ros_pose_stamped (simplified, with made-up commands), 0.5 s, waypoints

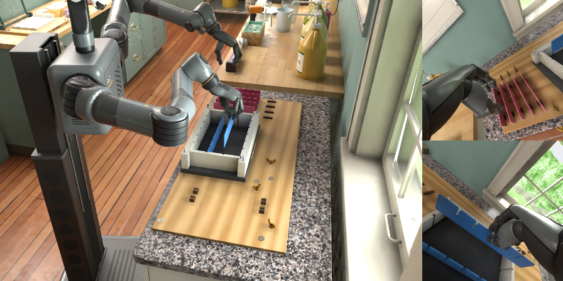R 531 3 164, 10 -2 -99, 98 -18 10, 0, tips 16 41 123, 24 54 124, 6 54 124, -13 42 57. L 521 366 214, 0 0 -100, -100 10 0, 39, tips 17 -19 123, 26 -74 125, 6 -74 124, -15 -74 121. Base. Camera 474 -1245 874, -1 84 -55, 100 2 0
right_pose: {position: {x: 0.5314, y: 0.0028, z: 0.1638}, orientation: {x: 0.768, y: 0.639, z: 0.034, w: 0.040}}
right_gripper: {position: 0.0000}
right_thumb: {thumb_x: 0.0162, thumb_y: 0.0413, thumb_z: 0.1230}
right_index: {index_x: 0.0242, index_y: 0.0544, index_z: 0.1242}
right_middle: {middle_x: 0.0056, middle_y: 0.0540, middle_z: 0.1244}
right_ring: {ring_x: -0.0135, ring_y: 0.0420, ring_z: 0.0567}
left_pose: {position: {x: 0.5207, y: 0.3662, z: 0.2138}, orientation: {x: -0.672, y: 0.741, z: -0.003, w: 0.000}}
left_gripper: {position: 0.0387}
left_thumb: {thumb_x: 0.0167, thumb_y: -0.0190, thumb_z: 0.1234}
left_index: {index_x: 0.0260, index_y: -0.0741, index_z: 0.1250}
left_middle: {middle_x: 0.0056, middle_y: -0.0743, middle_z: 0.1243}
left_ring: {ring_x: -0.0150, ring_y: -0.0739, ring_z: 0.1210}
base: {forward: 0.0000, left: 0.0000, turn_left: 0.000}

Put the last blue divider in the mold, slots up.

right_pose: {position: {x: 0.5309, y: 0.0075, z: 0.1502}, orientation: {x: 0.778, y: 0.626, z: 0.032, w: 0.040}}
right_thumb: {thumb_x: 0.0220, thumb_y: 0.0745, thumb_z: 0.1051}
right_index: {index_x: 0.0231, index_y: 0.0382, index_z: 0.1169}
right_middle: {middle_x: 0.0056, middle_y: 0.0363, middle_z: 0.1144}
right_ring: {ring_x: -0.0133, ring_y: 0.0413, ring_z: 0.0575}
left_pose: {position: {x: 0.5199, y: 0.3642, z: 0.2147}, orientation: {x: -0.672, y: 0.741, z: -0.003, w: 0.000}}
left_thumb: {thumb_x: 0.0167, thumb_y: -0.0191, thumb_z: 0.1234}
left_index: {index_x: 0.0262, index_y: -0.0746, index_z: 0.1250}
left_middle: {middle_x: 0.0056, middle_y: -0.0743, middle_z: 0.1242}
left_ring: {ring_x: -0.0153, ring_y: -0.0747, ring_z: 0.1210}
base: {forward: -0.0001, left: 0.0000, turn_left: -0.001}
